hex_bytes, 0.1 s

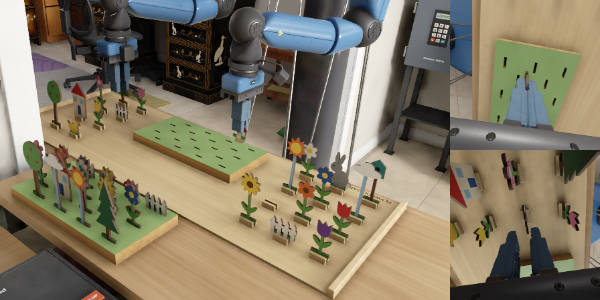R -258 408 1154, 0 100 0, 62 0 78, 19. L 57 415 949, 0 100 0, -62 0 -78, 3. Base. Camera 516, 2 45 89, 100 -5 0

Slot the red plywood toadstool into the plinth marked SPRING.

814807867800800800CC3739779823800800800FFD800800800
